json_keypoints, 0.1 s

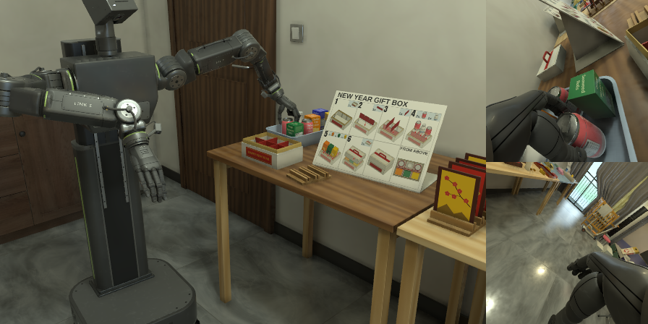R 555 -90 925, 0 0 -100, 100 0 0, 81, tips 13 -10 103, 18 89 104, 3 90 105, -11 90 102, -24 88 86. L 73 759 852, 0 0 -100, -81 -59 0, 52, tips 13 -6 105, 20 -71 106, 5 -70 105, -9 -34 56, -18 -33 50. Base. Camera 1550 -498 1386, -77 53 -35, 57 82 -2
{"right": {"points": [555.5, -90.1, 1045.1, 505.0, -90.1, 925.2, 605.6, -90.2, 925.0], "thumb": [12.5, -10.4, 103.3], "index": [17.8, 89.0, 104.3], "middle": [3.3, 89.6, 105.3], "ring": [-10.5, 89.9, 102.2], "little": [-23.7, 87.8, 85.8]}, "left": {"points": [73.3, 759.3, 971.7, 43.8, 737.9, 851.9, 101.7, 780.2, 851.5], "thumb": [12.6, -6.1, 104.7], "index": [20.1, -71.1, 105.8], "middle": [5.4, -69.8, 105.1], "ring": [-8.6, -34.0, 55.6], "little": [-18.1, -32.6, 49.8]}, "base": [0.0, 0.0, 0.000]}

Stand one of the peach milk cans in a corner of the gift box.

{"right": {"points": [555.6, -90.3, 1045.1, 504.9, -90.2, 925.3, 605.5, -90.3, 925.0]}, "left": {"points": [73.2, 759.2, 971.8, 44.5, 738.6, 851.9, 100.7, 779.6, 851.6], "thumb": [12.6, -5.8, 104.7], "index": [20.1, -65.9, 105.8], "middle": [5.3, -70.0, 105.5], "ring": [-8.6, -34.1, 54.9], "little": [-17.9, -32.6, 49.8]}, "base": [-0.3, 0.2, 0.000]}
